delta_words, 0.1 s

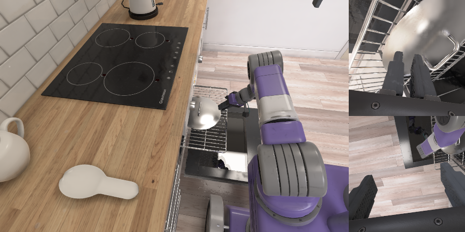R 414 215 523, 0 100 0, -98 0 18, 94. L 232 807 678, -55 80 24, -83 -51 -22, 15. Camera 1426, -3 79 61, 100 4 0

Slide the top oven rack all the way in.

R right 0 L right 34 down 12 near 5 tipaway 6 ccw 6 tipright 3
